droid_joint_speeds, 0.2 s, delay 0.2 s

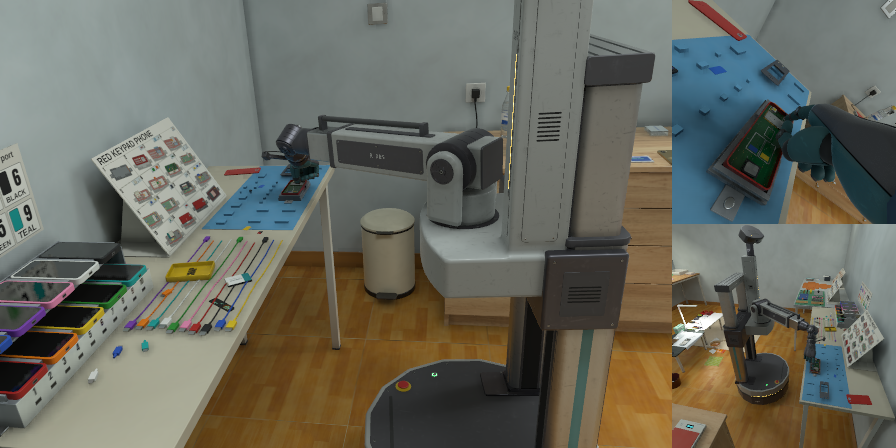R joints 37 87 63 -37 -69 67, 482 -449 800, -1 -5 -100, -11 -99 6, 0, tips 33 78 95, 29 113 114, 6 29 74, -8 26 69, -19 29 64. Torso joints 517. Base. Camera 218 1200 1405, 9 -91 -40, -100 -7 -7

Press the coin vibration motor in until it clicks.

[0.00, -0.03, 0.003, -0.01, 0.01, 0.02, 1.00, 0.000, 0.000, 0.000, 0.000, 0.000, 0.000, 0.000, 0.000, 0.000, 0.000, 0.000, 0.000, 0.000, 0.000, 0.000, -0.001, 0.000, 0.000, 0.00]
